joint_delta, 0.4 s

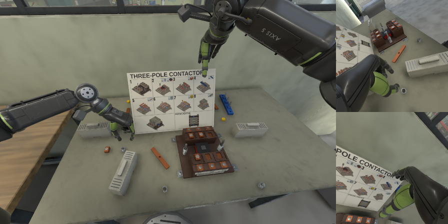R joints 108 23 -79 80 -108 90 -125, 580 -80 326, 0 0 -100, 100 0 0, 96, tips 15 -12 123, 21 106 124, 4 106 125, -13 107 122, -28 104 102. L joints 79 64 -84 104 118 -69 -43, 390 216 87, -24 -1 -97, -17 99 3, 19, tips 15 -23 125, 15 -71 126, 6 -43 74, -10 -40 66, -21 -39 60. Torso joints 411. Base. Camera 105 9 534, 72 7 -70, 9 -100 0

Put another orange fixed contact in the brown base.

R499501499500499499500500 L467601497451552459334499t500500500i500501500m500500500r500500499l500500500 T501 B500500500
